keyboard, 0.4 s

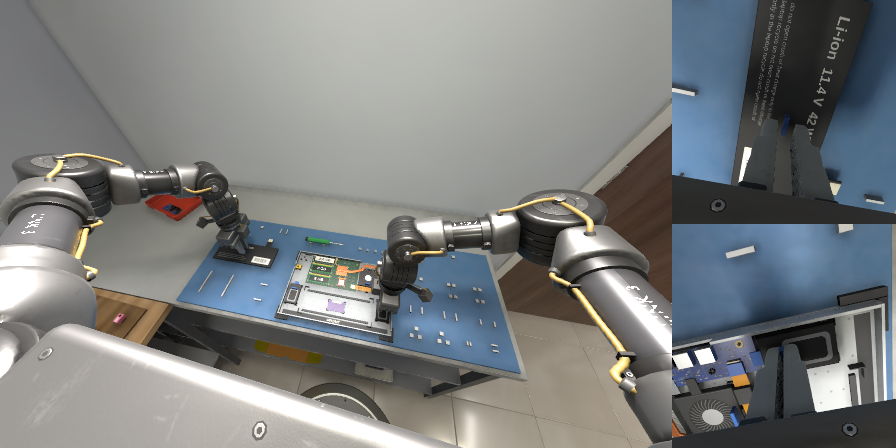R 142 650 268, 0 100 0, -19 0 -98, 3. L -324 636 462, 0 100 0, 20 0 98, 13. Base. Head 14 48. Camera 692, 0 74 67, 100 0 0

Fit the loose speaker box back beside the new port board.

R> d1 z15
